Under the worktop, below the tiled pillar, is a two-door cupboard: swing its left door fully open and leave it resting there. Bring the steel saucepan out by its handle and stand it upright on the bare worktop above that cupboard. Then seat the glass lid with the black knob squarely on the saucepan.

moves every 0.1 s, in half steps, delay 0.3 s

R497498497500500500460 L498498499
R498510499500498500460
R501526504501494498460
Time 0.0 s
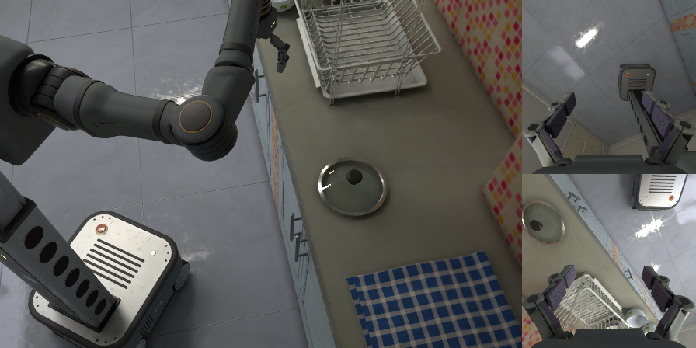C556 R493694457500600500410500544106e471658381 L316695546500600500590500456106e263615487

R502556513499490496460
R503584522500484494461e510540514 L499500497
R502610529500478489500e505522508
R500626528500474487500e506520506
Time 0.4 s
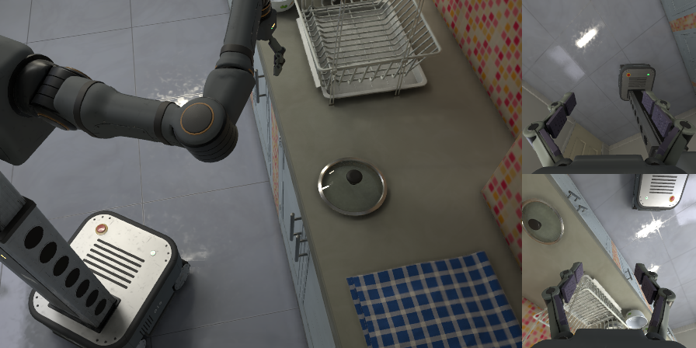C556 R493697457500600500410500543080e472660381 L316695546500600500590500456106e264615487

R500634523501472485500e502546505 Le504498501
R496638518501470485500e500592506 Le502498501
R495640507497468484500
R492640497496466482500
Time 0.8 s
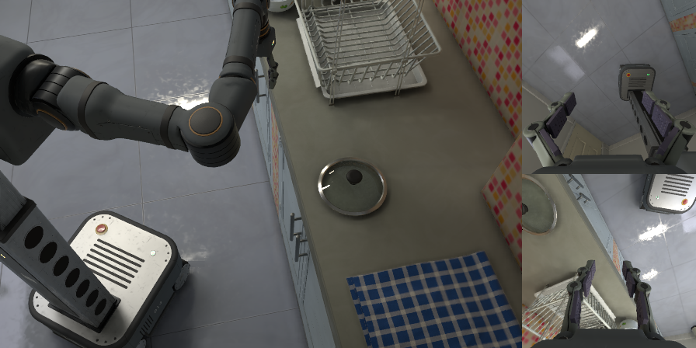C556 R494718462507600500405506530048e473667383 L316695546500600500590500456106e263615487

R494634483490464479500
R492624469487460476500
R492610459485460477500
R493598449483458477500
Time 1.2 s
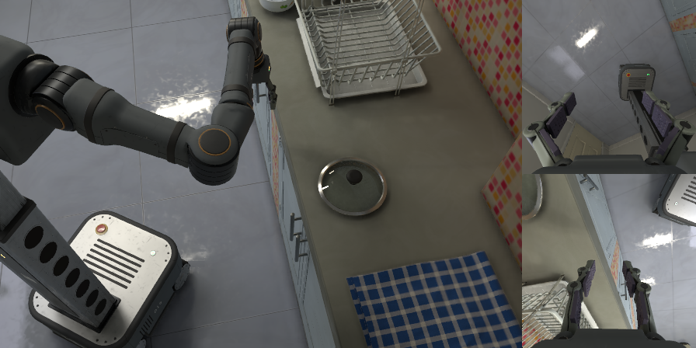C556 R493742463516599499402516511048e471684383 L316695546500600500590500456106e263615487

R496586445482460479500
R498576442480460478500
R501568439480460480500
R504562437479460482500
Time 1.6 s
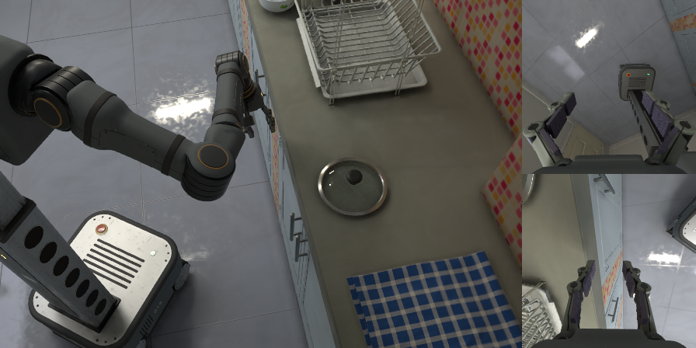C556 R493758457528596496404527489048e468690380 L316695546500600500590500456106e263615487

R506556438477460481500
R507552439476460483500
R508548437476460483500
R510542438476460483500
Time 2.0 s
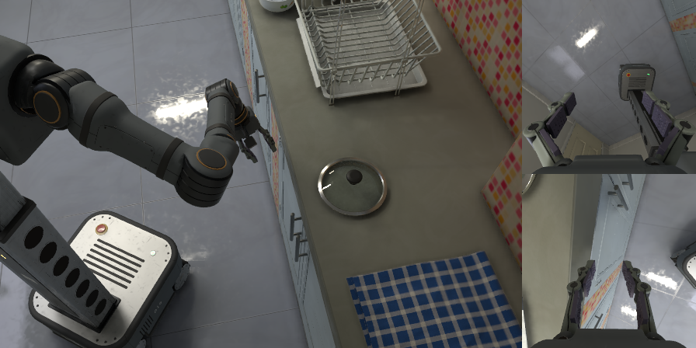C556 R493771446542591492415536461048e467688375 L316695546500600500590500456106e264615487

R512538438475460482500
R511532440474462484500
R511528440473462486500
R512524443473462486500
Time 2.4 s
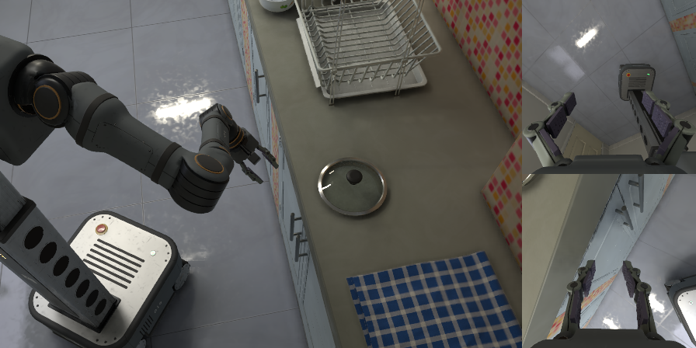C556 R495779436553585491431537438048e465688372 L316695546500600500590500456106e264615488

R512522445473462486500
R514522445473462486500
R514518445471462487500
R515518448471462487500
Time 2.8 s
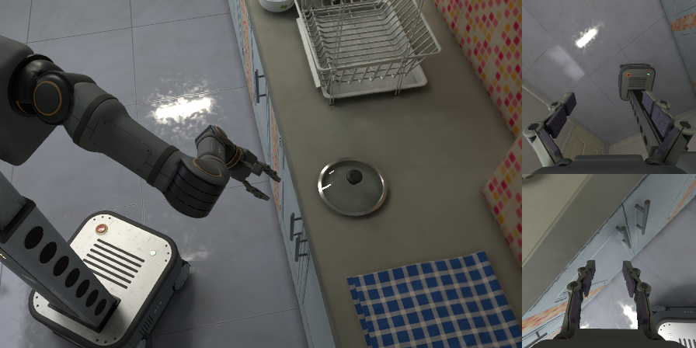C556 R497784427561578492450531419048e463687369 L316695546500600500590500456106e264615488

R515516452471462487500
R516516455472460488500
R518514462474460490500
R521516467476462491500
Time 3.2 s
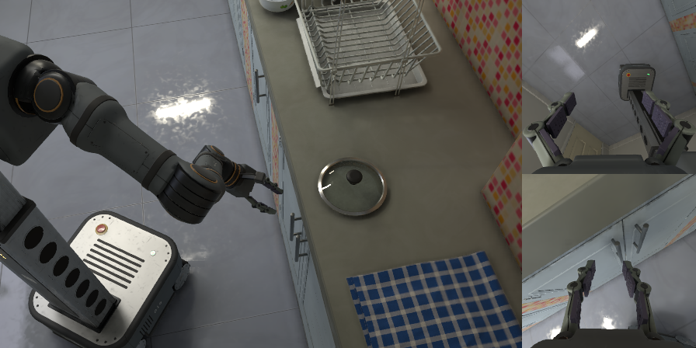C556 R500787418569572493471519406048e460687366 L316695546500600500590500456106e264615488

R523518477479464494500
R525520484482466496500
R526522492487468500500
R530526500493470502500
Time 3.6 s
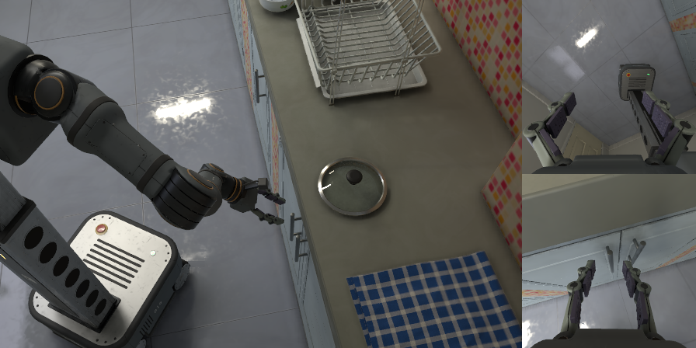C556 R504790413573568499494505400048e458688363 L316695546500600500590500456106e264615488

R530528505497476503500
R530528505499482504500
R522522504501488503500
R515514501
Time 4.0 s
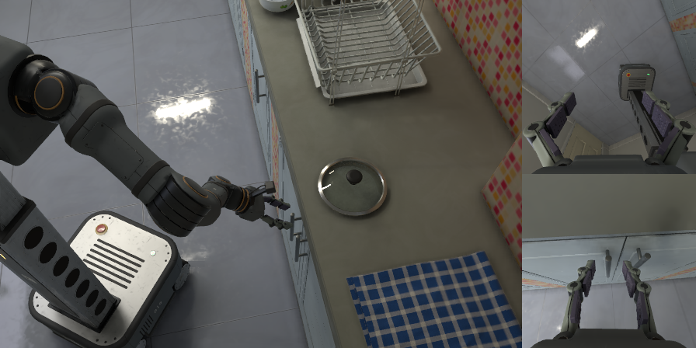C556 R509795412573568508512499401048e456690361 L316695546500600500590500456106e264615488

R508506501502496501500
hold
hold
R498498499
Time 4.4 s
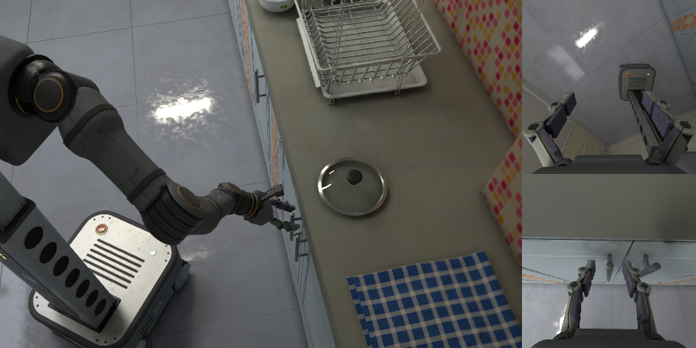C556 R512798413571569512517500401048e453694360 L316695545500600500590500456106e264615488

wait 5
R498496499
hold
hold
hold
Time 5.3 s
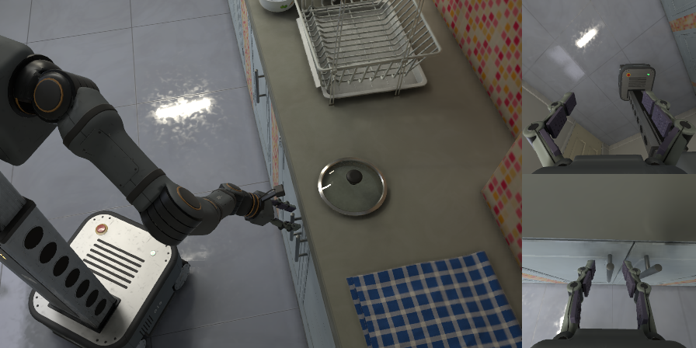C556 R512798413571569513517500402048e453694360 L316695546500600500590500456106e264615488

R499498497500500500460
R499498497500500500460
R499498497500500500460
R498498499500500500460
R498498499500500500467
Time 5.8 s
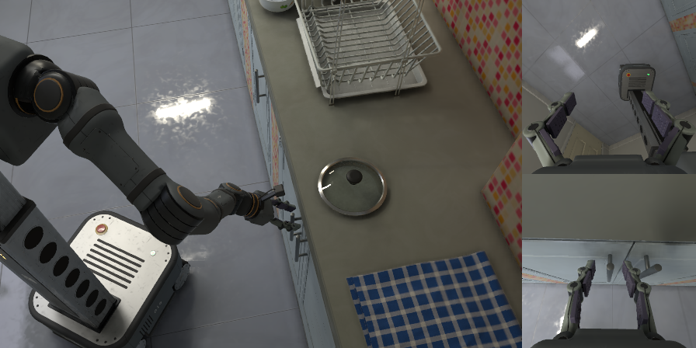C556 R512798413571569513517500402047e453694360 L316695546500600500590500456106e264615488

hold
hold
hold
R497498501
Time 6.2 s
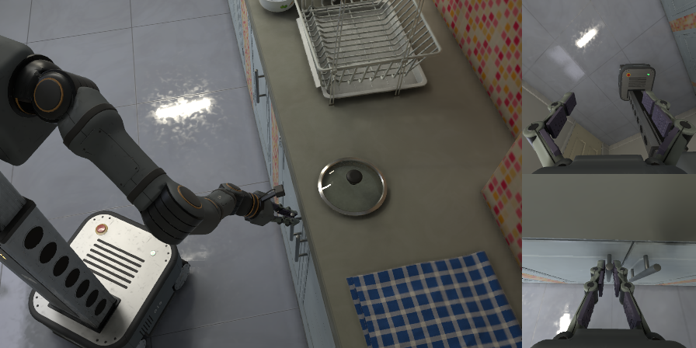C556 R512798412571569512517500402011e453694360 L316695545500600500590500456106e264615488

R489498500500504500500
R478498501500506500500
R468498501500512500500
R458498499500514500500
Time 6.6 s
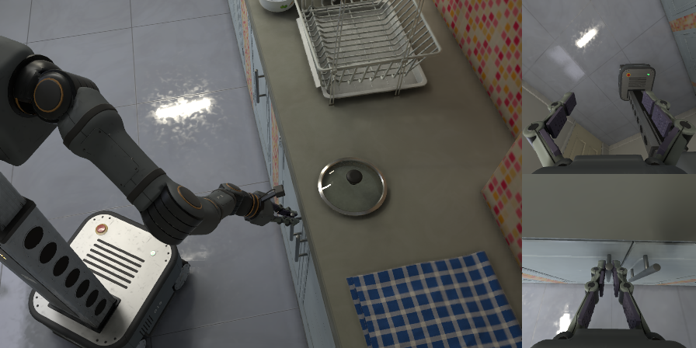C556 R512798412571569512517500401011e453694360 L316695545500600500590500456106e264615488

R447498500501520503500
R435498502501524504500
R421498505500530511500
R407498511502534518500 L496498499
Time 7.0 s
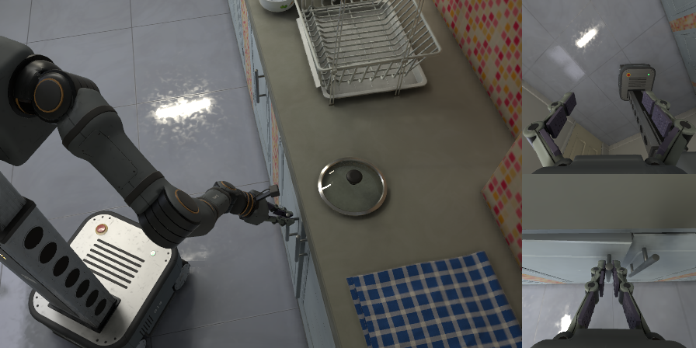C556 R507798412572569508511500401011e450696358 L316695545500600500590500456106e264615488

R398498518502538524500
R394498523505538527500
R393498531506538530500
R393498536509538529500
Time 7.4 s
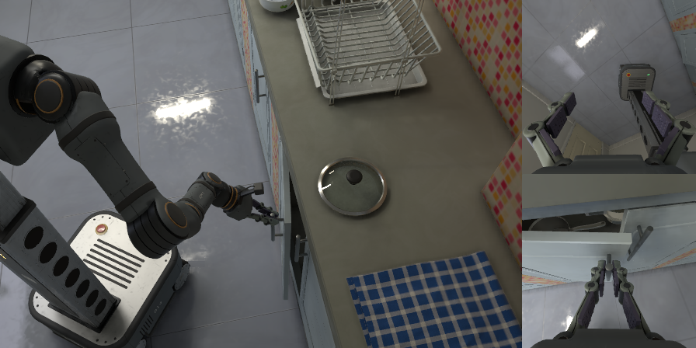C556 R494798413568573495494500400011e442703356 L316695546500600500590500456106e264615487

R395498543511538529500
R397498548513538528500
R400498553513540528500
R404496559516540527500
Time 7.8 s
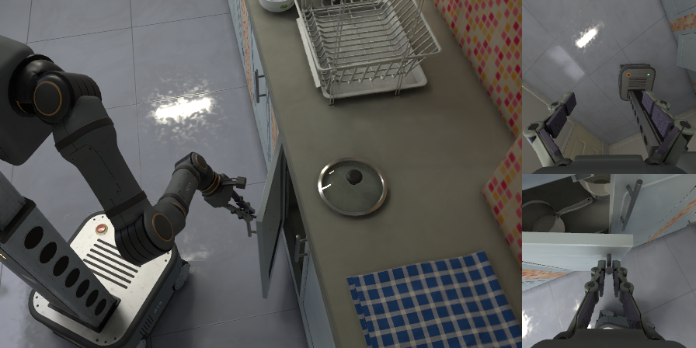C556 R477798418554583483471499404011e433714358 L316695546500600500590500456106e264615487

R406496564516540525500
R411496568518538526500
R416494574519538524500
R418494579521538525500
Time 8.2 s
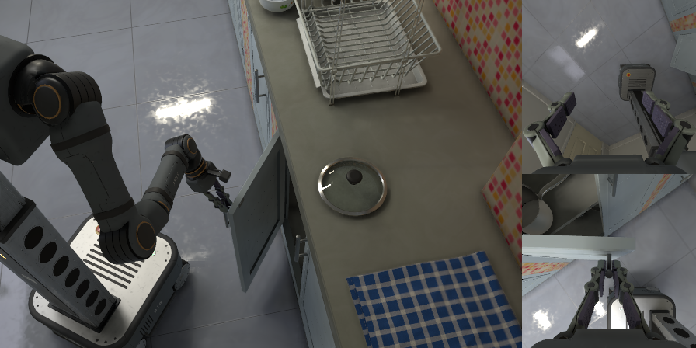C556 R461798427536591479450500414011e421725364 L316695546500600500590500456106e264615487

R422494586522538523500
R426492592524538522500
R431488596525536520500
R438488601527536520500
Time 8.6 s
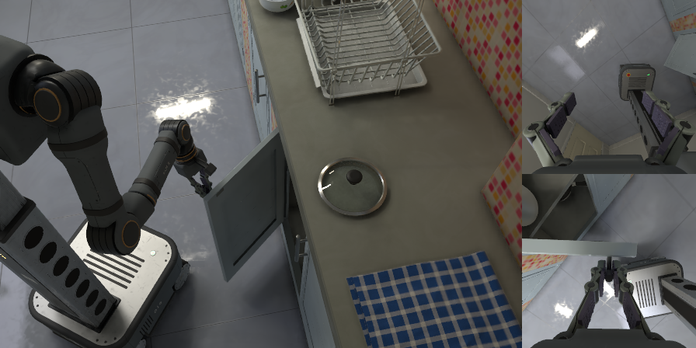C556 R448798440519597482431500427011e409735375 L316695546500600500590500456106e264615487

R443488605527536518500
R450486609529536519500
R456482616531536515500
R461482618531534514500
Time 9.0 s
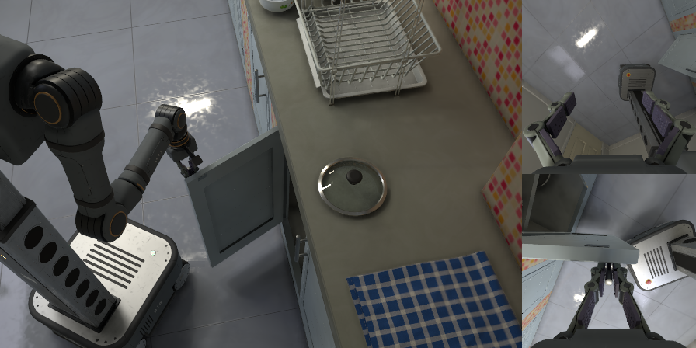C556 R437799455506599492417500444011e400740387 L316695546500600500590500456106e263615487

R469480614531532514500
R478480607532526512500
R485480594529520508500
R490480581526516505500
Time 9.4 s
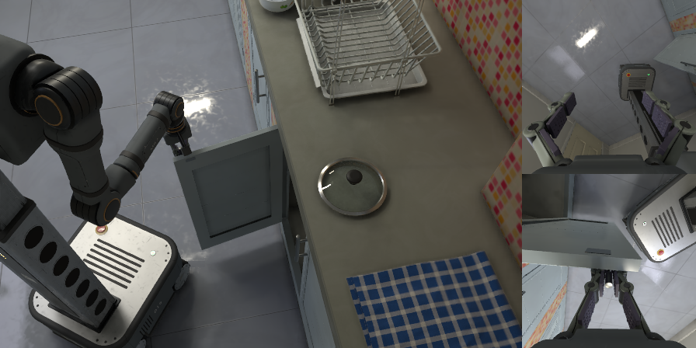C556 R431799474499600504406500465011e394742400 L316695546500600500590500456106e263615487

R492482567522512504500
R494482557520508503500
R496482547518504502500
R496482539516502502500
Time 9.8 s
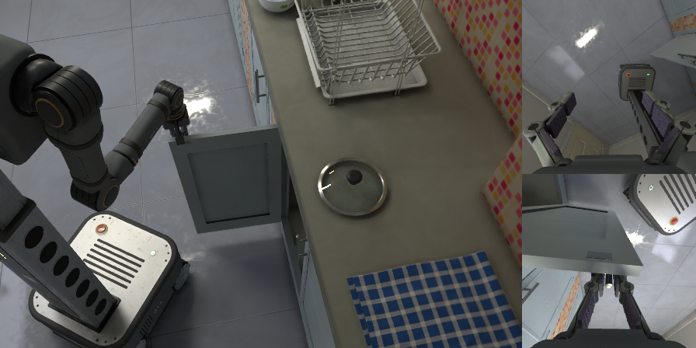C556 R429799489496599516402500480012e393743408 L316695546500600500590500456106e263615487

R495482530
R496482524513496500500
hold
R494482517513494500500
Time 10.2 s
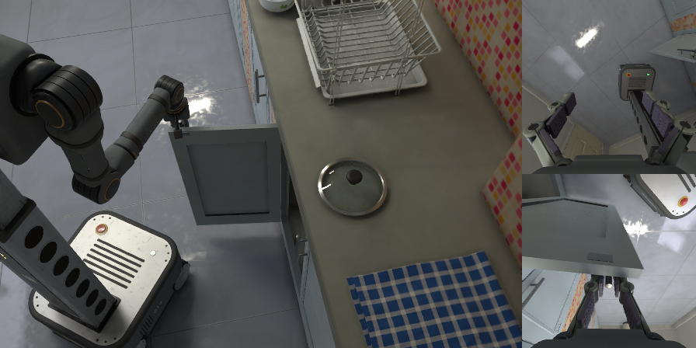C556 R429799496497598520401499487012e393743412 L316695546500600500590500456106e263615487

hold
hold
hold
R495482515513494500540
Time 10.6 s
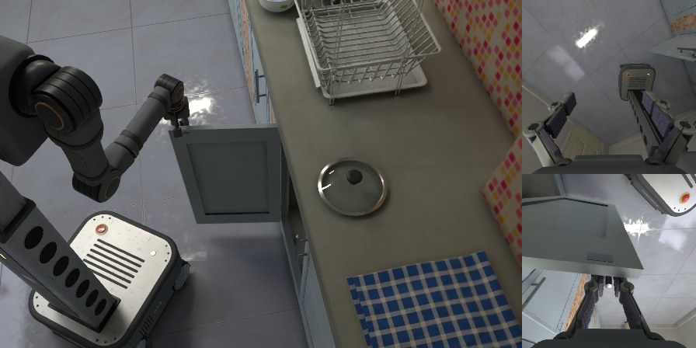C556 R429799496497598520401499488012e393743412 L316694545500600500590500456106e263615487

R496492518513494500540
R496492518513494500540
R495494515511494500540
R498502499504496499539
hold
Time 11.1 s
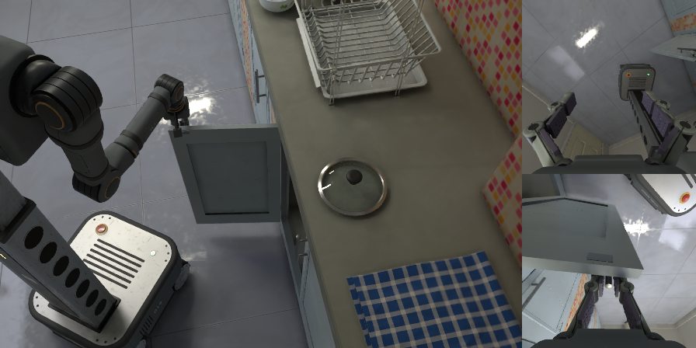C556 R429797498497597523401500487016e393743413 L316694545500600500590500456106e263615487

R504500495
R504498495502500501500
R501498498 L499498497
R501486498502502501500
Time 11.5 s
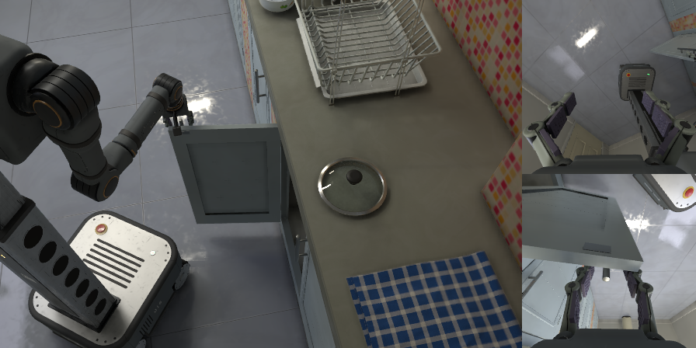C556 R428798499496597525401500485059e393743412 L315695546500600500590500456106e264615487

R499470496502506501500
R508444490504510499500
R516418487508512496500
R542408479509514486500
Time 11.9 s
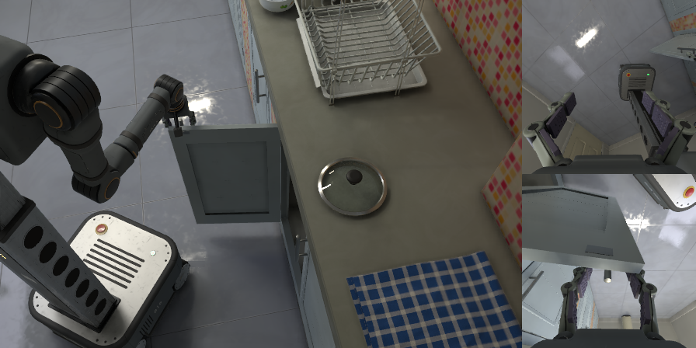C556 R429797498496597526401500486059e393743411 L316695546500600500590500456106e263615488

R569410470509514476500
R595428456507516464500
R612450445504514459500
R617470436502514454500
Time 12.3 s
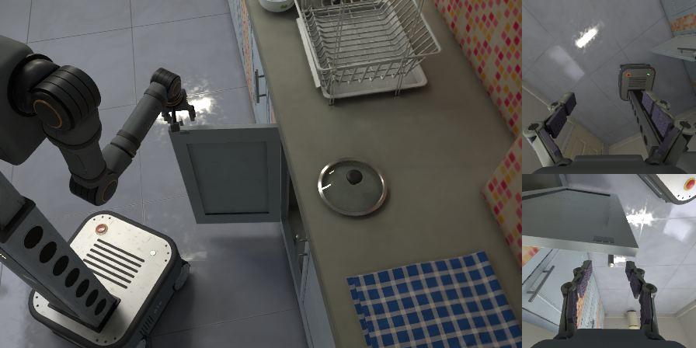C556 R432785496502595530400504493059e393743408 L315695546500600500590500456106e263615488

R616482432500512453500
R612488432498512452500
R605492434497510456500
R589494443497508463500
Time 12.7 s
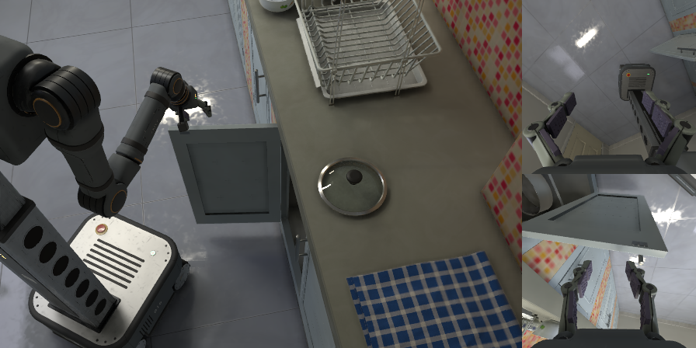C556 R450776488526591531404527501059e403742396 L316695546500600500590500456106e263615488

R570496455496506471500
R547496470497504480500
R528498482498502487500
R514498490 L499498497
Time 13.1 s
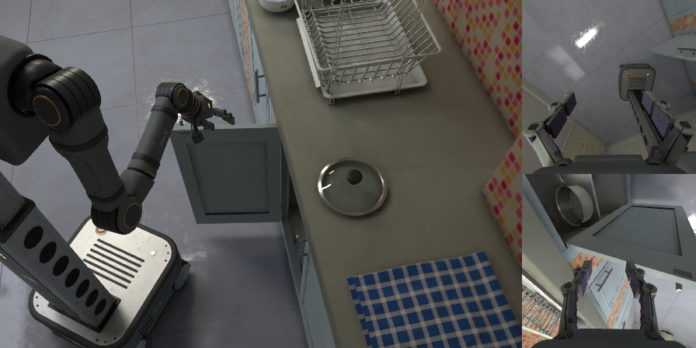C556 R466775478548583528413548506059e414738384 L316695546500600500590500456106e263615488

R505498493499502496500
R501498496
hold
R500500500500500500500
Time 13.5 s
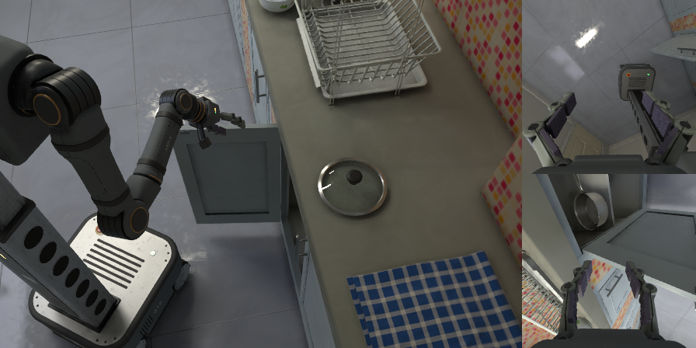C556 R471775475554580527416555506059e416737382 L316695546500600500590500456106e263615488

R501500498
hold
hold
hold
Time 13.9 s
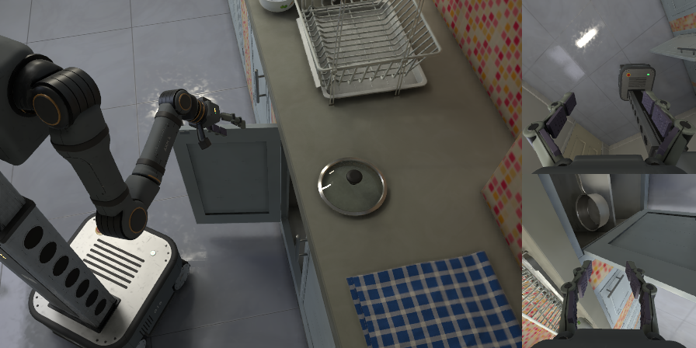C556 R471775475555579526417555506059e415738383 L316695546500600500590500456106e263615488

R499502497 L499504497
R499512497e500514500 L499512497e502512501
R499524497e500526500 L499524497e502524501
R500534500e502540501 L499534497e503536499
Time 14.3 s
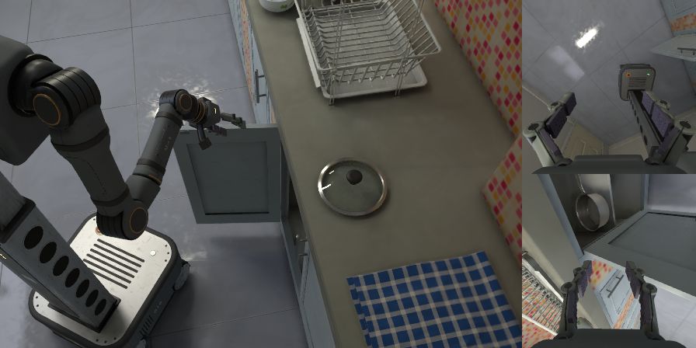C556 R471775475555579526417555506059e415737383 L316695546500600500590500456106e263615487

R500542500e501548503 L501542498e503544499
R500552500e499552502 L501552498e501552503
R499564497e493556502 L501562498e498558506
R499564497e496556501 L499564497e498560506
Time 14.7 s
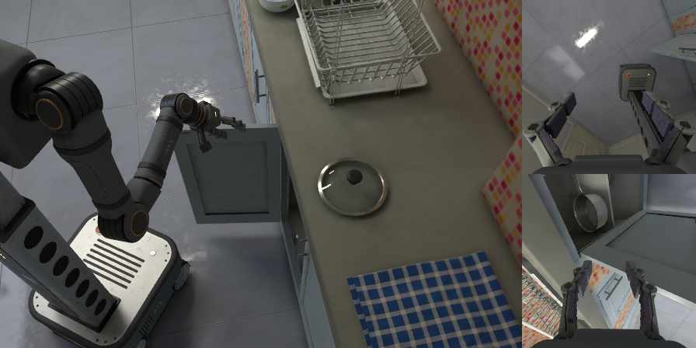C556 R471780475555579526417555506059e415743383 L316700546500600500590500456106e263620488

R499562497e496556501 L499562497e499560504
R501554498e500556500 L499556497e499556502
R501554498e500554500 L499552497e502554501
R501550498e502554501 L499550497e503552499
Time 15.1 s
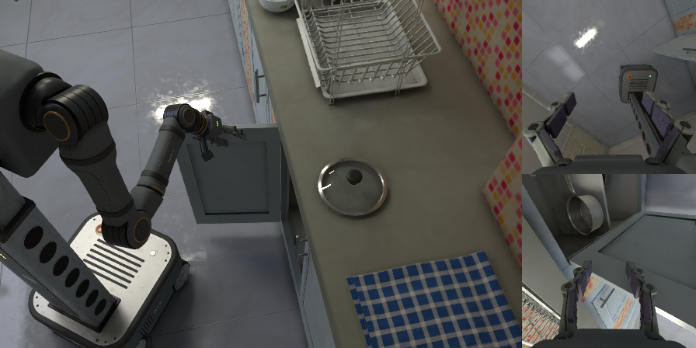C556 R471791474555580526417555506059e414752383 L316711546500600500590500456106e263630488

R500552500e502554501 L499550497e503552499
R500550500e502554501 L501550498e503552499
R500552500e499554502 L501552498e502552501
R501552498e500554500 L501552498e502552501
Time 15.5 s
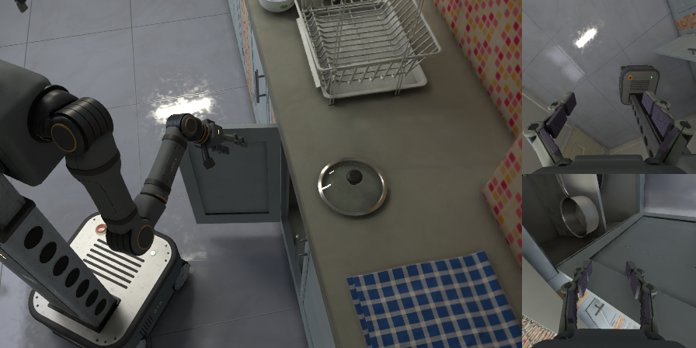C556 R471800474555579526417555506059e414761383 L316720546500600500590500456106e263639488

R501554498e500554500 L499554497e500554500
R501552498e500554500 L499552497e500554500
R499550497e500554500 L499550497e501552498
R499550497e500554500 L499550497e503552499
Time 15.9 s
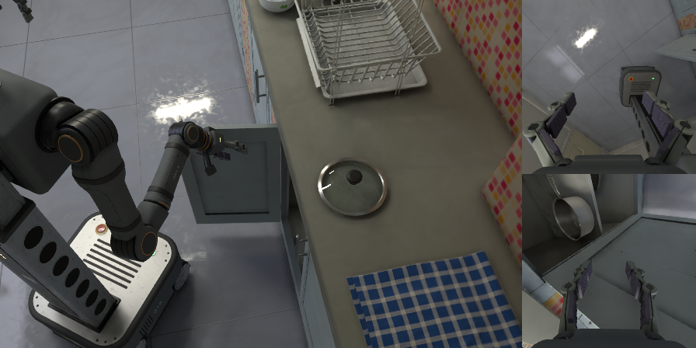C556 R471809475555579526417555506059e414770383 L316729546500600500590500456106e263648488

R499554497e500556500 L501552498e502554501
R500556500e499556502 L501554498e502556501
R500556500e499556502 L501554498e502554501
R500552500e499554502 L499552497e500554500
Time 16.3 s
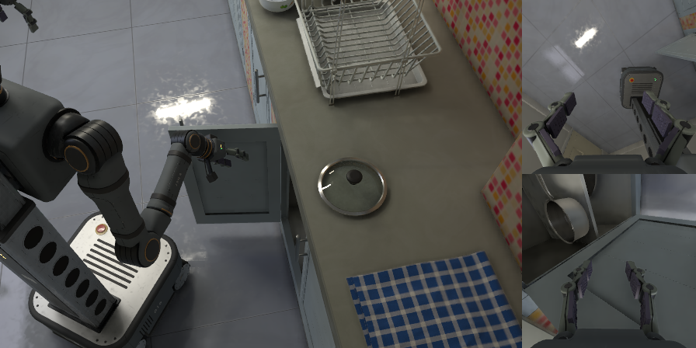C556 R471818474555579526417555506059e414779383 L316738546500600500590500456106e263657488

R501550498e502554501 L499552497e500552500
R501548498e502554501 L499548497e501552498
R501552498e502554501 L501552498e502552501
R500550500e500554500 L501550498e503552499
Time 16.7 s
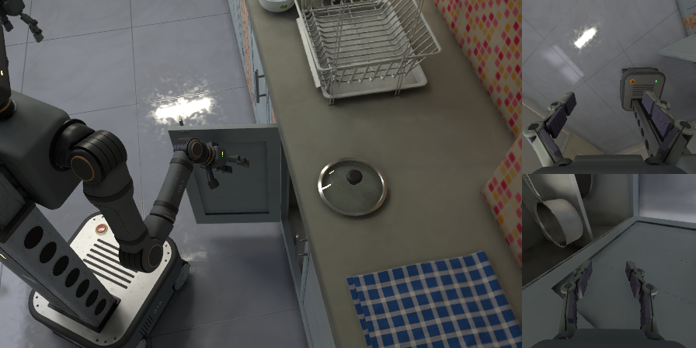C556 R471827475555579526417555506059e414788383 L316747546500600500590500456106e263666488

R500552500e500554500 L501552498e502552501
R498552499e500554500 L499550497e500552500
R499548497e502554501 L499548497e501552498
R499540497e506554500 L499540497e504548495
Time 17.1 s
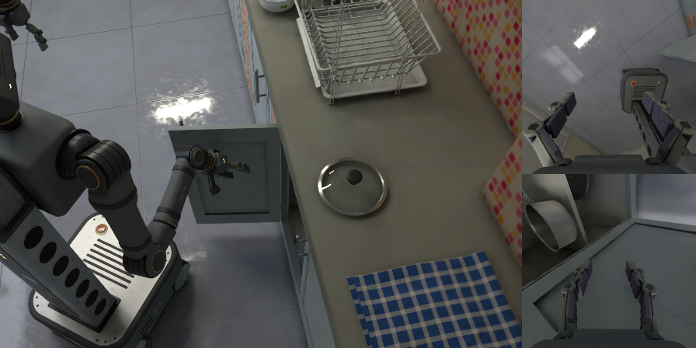C556 R471836475555579526417555506059e414797383 L316756546500600500590500456106e263675488

R501528498e506542500 L501530498e504536495
R500518500e504528499 L501516498e503522497
hold
hold
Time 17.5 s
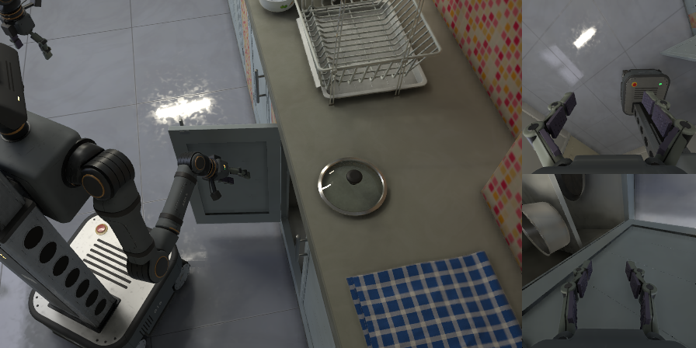C556 R471843474555579526417555506059e415806383 L316763545500600500590500456106e263683488

hold
R514500490500500494500
R532500482498502487500
R559498466496502477500
R582496455495504468500
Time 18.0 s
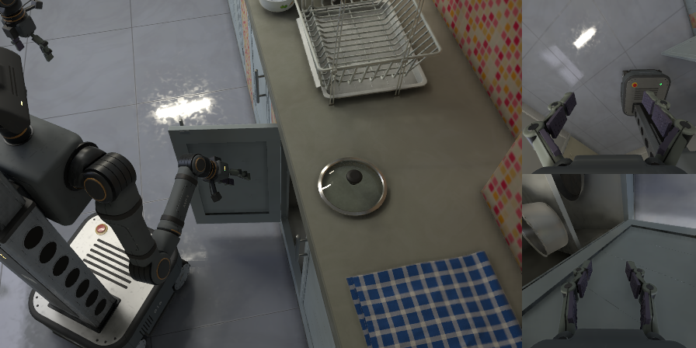C556 R471844475555579526417555506059e415807382 L316764545500600500590500456106e264684487

R602494443493504461500
R615494435493504455500
R621490431494502453500
R622488429493502455500
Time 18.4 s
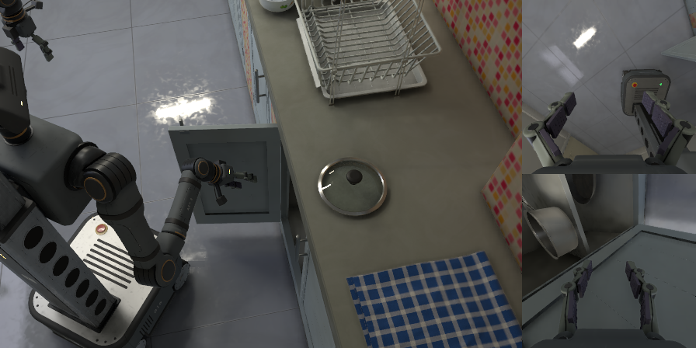C556 R481844469565572524425566506059e423802377 L316764545500600500590500456106e264684487

R622486429493500455500
R622484429492500457500
R618482426492500457500
R616480427492498459500
